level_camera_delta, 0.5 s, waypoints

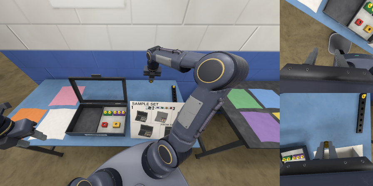R 82 453 521, 2 98 20, 99 0 -10, 12. L -434 420 105, 0 100 0, 91 0 42, 50. Base. Head -24 49. Camera 751, 0 75 66, 100 0 0

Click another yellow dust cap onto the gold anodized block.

R357484401499495500488 L500500500 B500500500
